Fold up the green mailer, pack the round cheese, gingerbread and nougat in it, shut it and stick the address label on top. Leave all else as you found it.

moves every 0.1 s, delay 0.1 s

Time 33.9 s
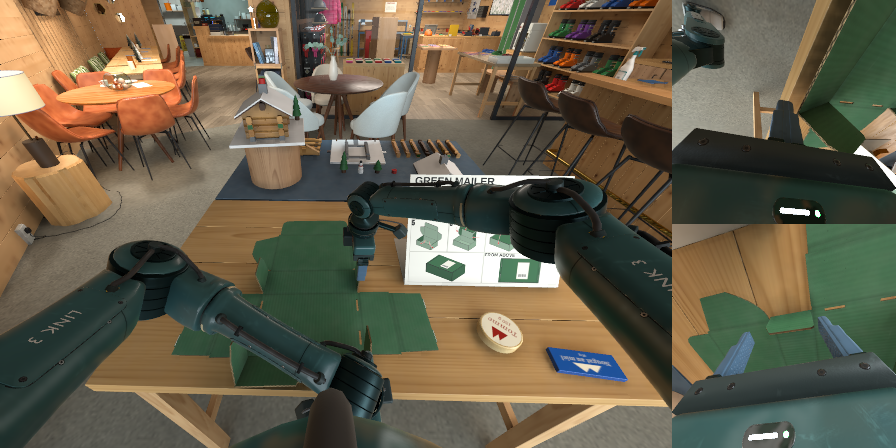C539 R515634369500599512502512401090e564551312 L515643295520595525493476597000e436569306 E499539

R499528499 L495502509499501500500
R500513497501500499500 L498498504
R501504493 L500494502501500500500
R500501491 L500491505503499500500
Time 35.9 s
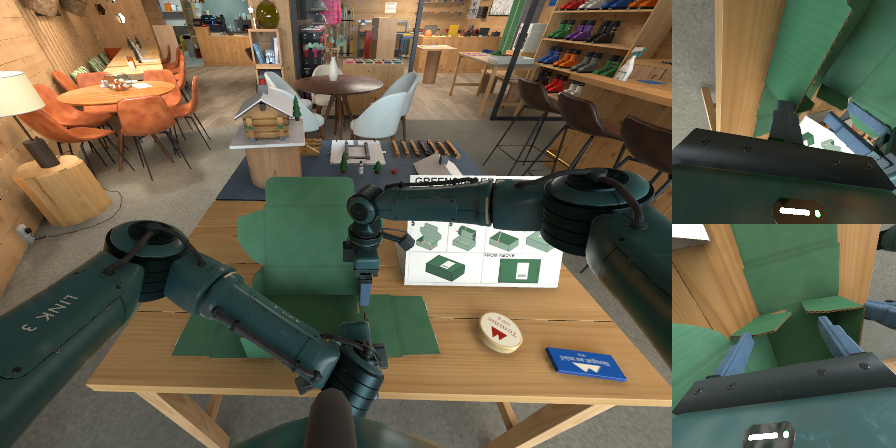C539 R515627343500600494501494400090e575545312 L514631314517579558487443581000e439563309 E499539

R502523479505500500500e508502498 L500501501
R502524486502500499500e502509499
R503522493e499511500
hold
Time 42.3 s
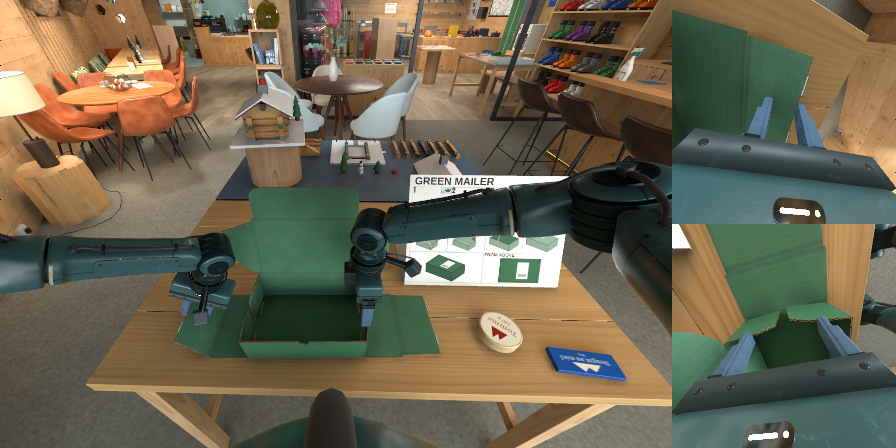C539 R515629336500600501500501400088e578543311 L420634333459591500409459500030e390551291 E499539

L477497500500500470500
L471506501500500474500
L470511502500500477500e478501467
L472514502500500477500e485503475
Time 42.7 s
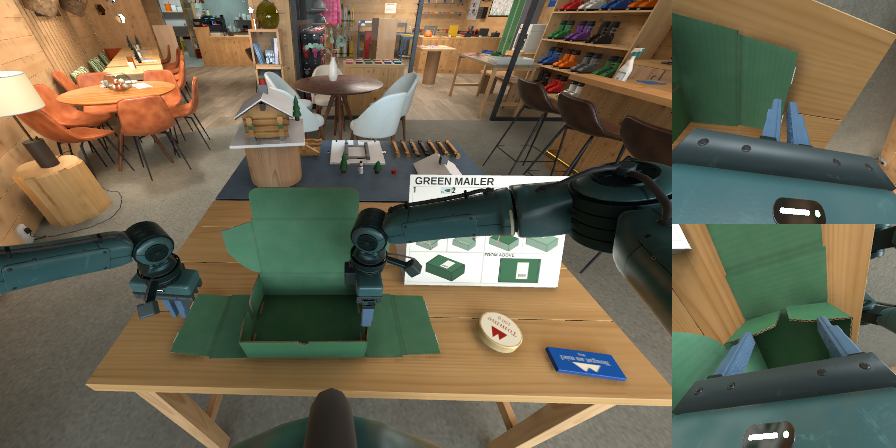C539 R515630336500600501500501400088e579543311 L409635333498600500400498500001e376550274 E499539

L485528501500500475500
L498540502500500473500
L505530503501500478500
L509513502501500484500
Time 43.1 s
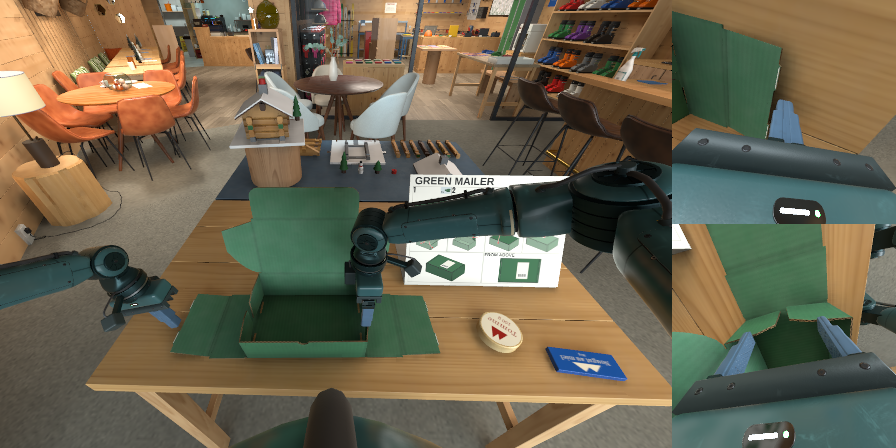C539 R515629336500600501500501400088e579543310 L406648333534594500406534500000e376557270 E499539

L512502501
L514500500500501498500
L513495500
L515489500499500501500
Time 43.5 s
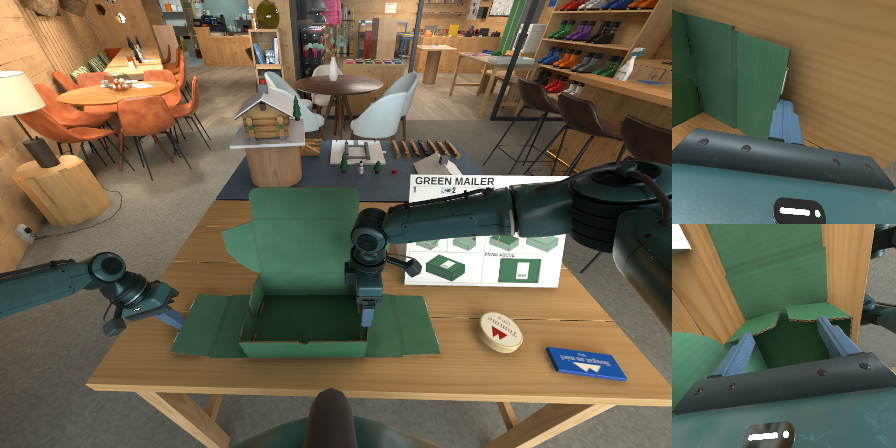C539 R515629336500600501500501400088e579543311 L409647333539592501408539500000e376558269 E499539

L519483500499501503500
L522482500499501503500
L519490499499501501500
L507498500
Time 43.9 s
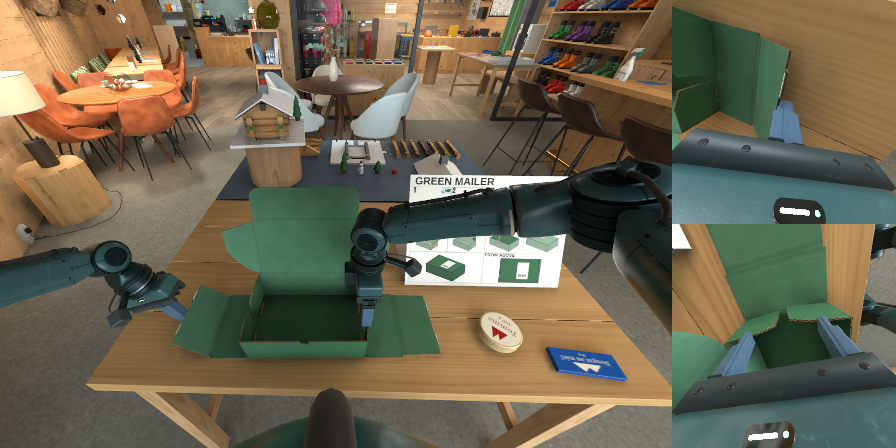C539 R515629336500600501500501400088e578543311 L415640333536593501407536500000e374555269 E499539

hold
hold
hold
L505494500499500501520
L508487499499500502540e499491501
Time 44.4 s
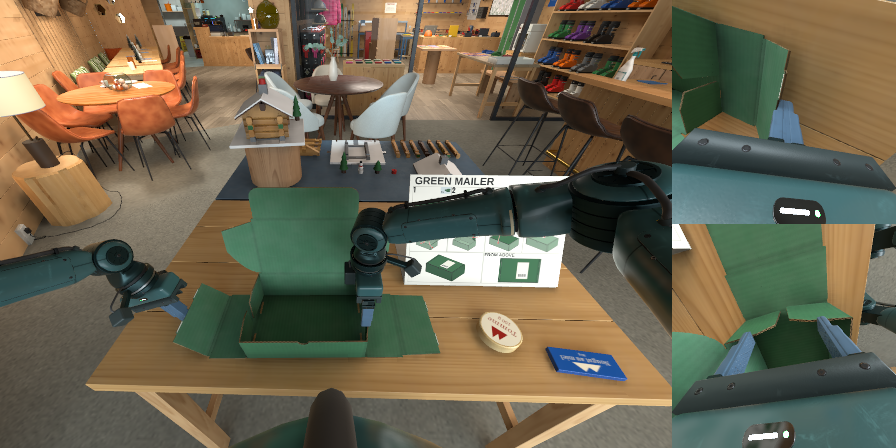C539 R515629336500600501500501400088e579543311 L415639333536593500407536500000e374554269 E499539

L512484499
L514485500500501501540
L518485500500501500539
L523485501500500498540
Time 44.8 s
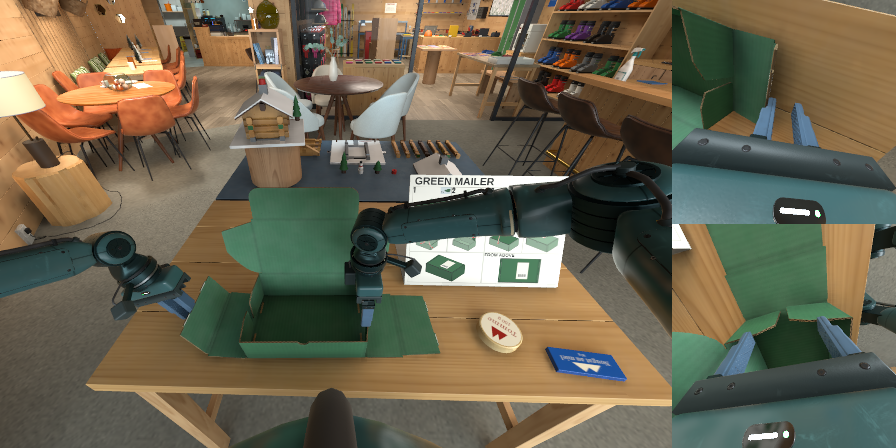C539 R515629336500600501500501400088e579543311 L420632333534594501406534500033e374551269 E499539

L526488501503499495535
L528491501506497492529
L530496501508496488500
L531502502509495485500
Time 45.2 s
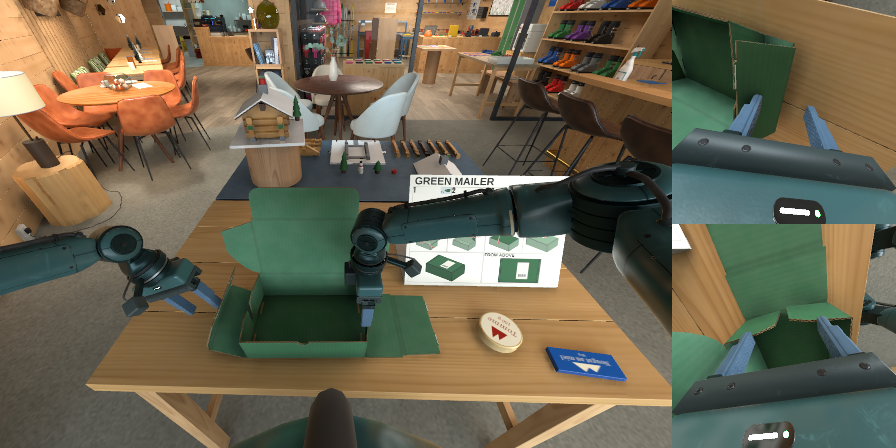C539 R515629336500600501500501400088e579543311 L432627333543590508410543500069e373552267 E499539

L525507508509494485500
L520509515509494487495
L519509517509494493500e504507506
L521508515508494499490e506503511
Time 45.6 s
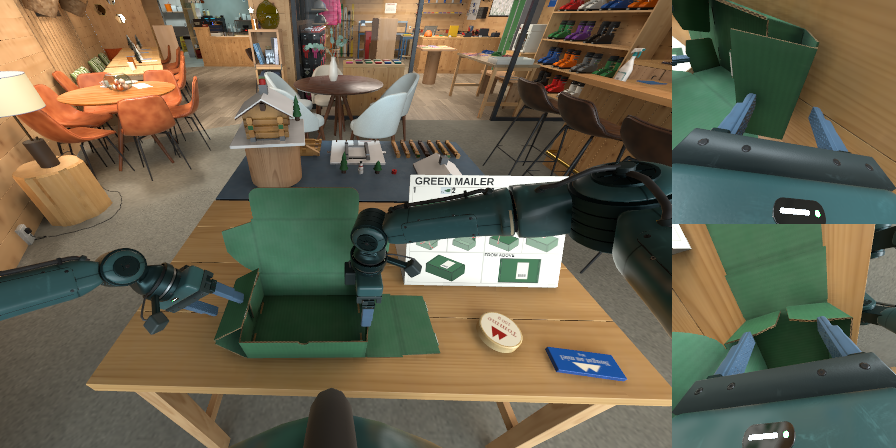C539 R515629336500600501500501400088e579543311 L442629336559577524420561500070e373556266 E499539

L523505510506496505500e508496517
L522503506504497510492e510493521
L521504505503498515500e512494523
L518505505503498519496
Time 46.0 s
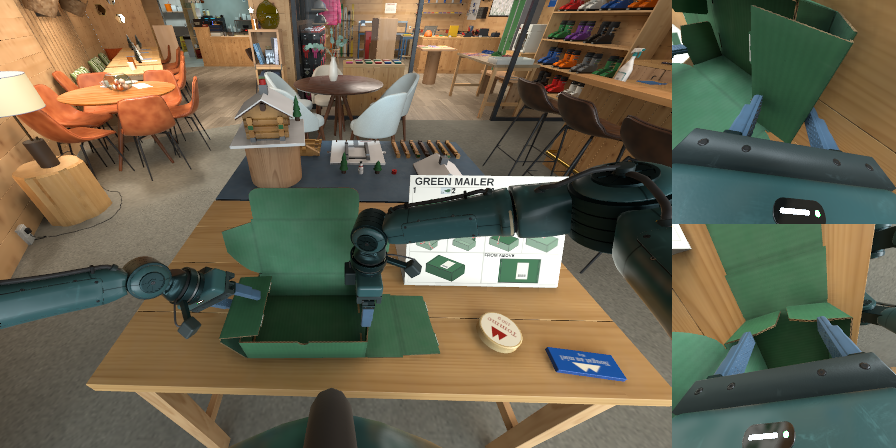C539 R515629336500600501500501400088e579543311 L452631340550580534415553500055e378554275 E499539

L512506508502498524500
L506507510501499526490
L501510510501500521493
L498513509501500514490
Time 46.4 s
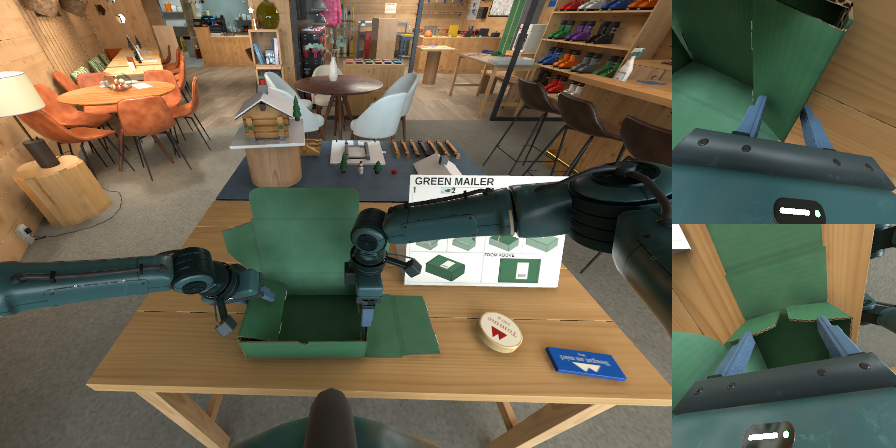C539 R515629336500600501500501400088e579543311 L456633342520591537402521500044e387554287 E499539

L494514506500500510500
L493513503500500509480
L494512502500500507500
L495514501499500506490
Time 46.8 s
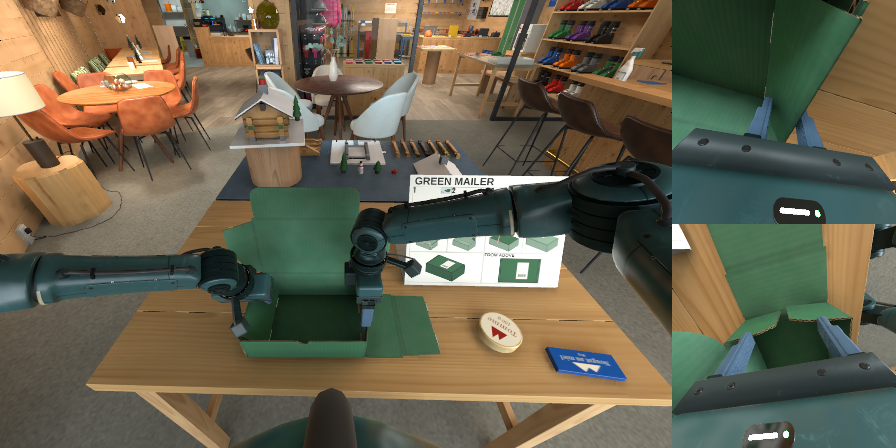C539 R515629336500600501500501400088e579543311 L454637344506592538400506500028e391556291 E499539

L493520498499499505490
L493523495499499504487
L493521495498500504500e505505503
L496515496498500505500
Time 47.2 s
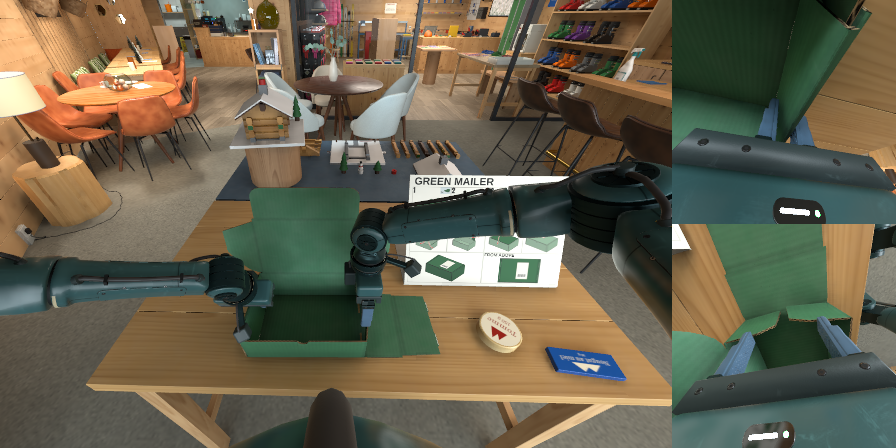C539 R515629336500600501500501400088e578543311 L452642343500592539400500500011e393558292 E499539

L497511499499500504497
L497512499
L497516499498499502497
L498518498
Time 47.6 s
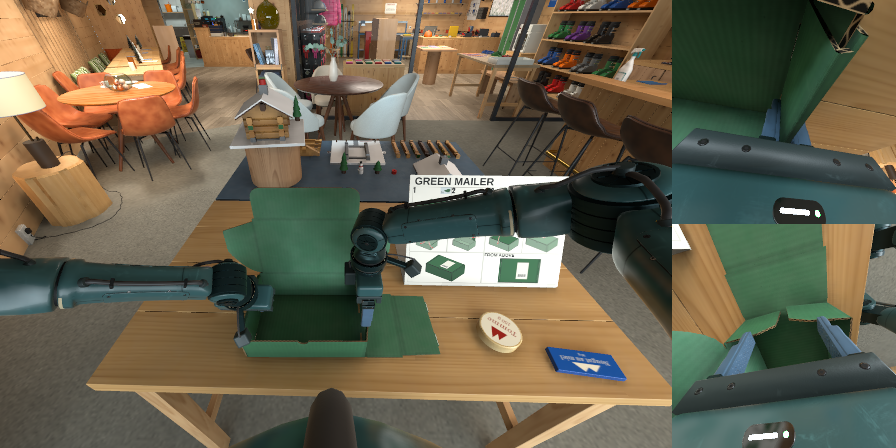C539 R515629336500600501500501400088e578543311 L452644343499592539400498501010e393558292 E499539

L498519498
L498521499
L497524499
L497526499
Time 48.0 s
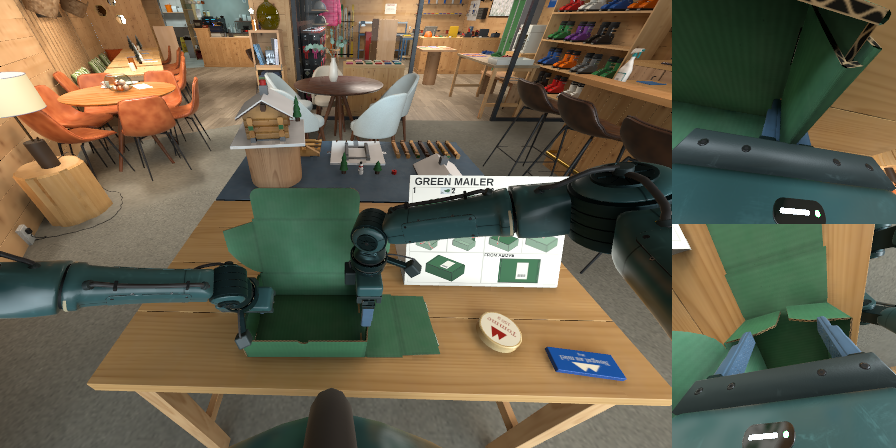C539 R515630337500600501500501400088e578544311 L452646343499593538400499500010e394559293 E499539

L497526499
L497524499500500503500
hold
hold
R505496496499502499460 L498521500
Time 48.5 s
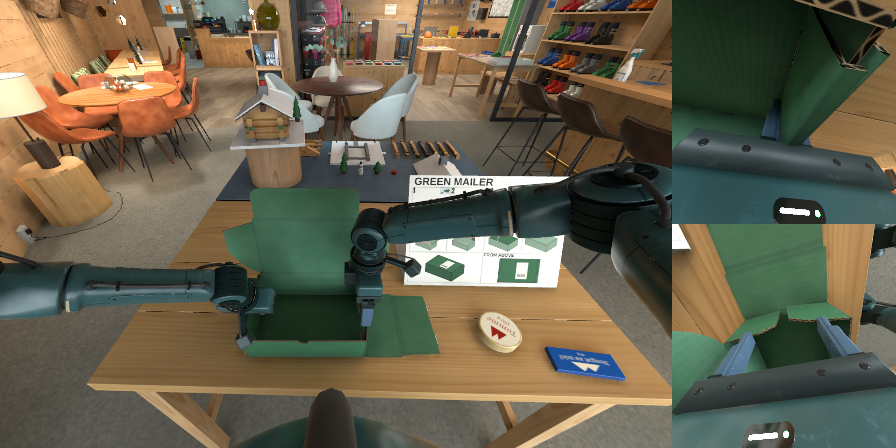C539 R515630337500600501500501400088e578544311 L452646343499593537400499500010e394560293 E499539

R510479496499506499460 L498517501
R516477500501515501460 L498514501
R523491500501524501460 L498511502501501503500
R527501500500529500463e521494491
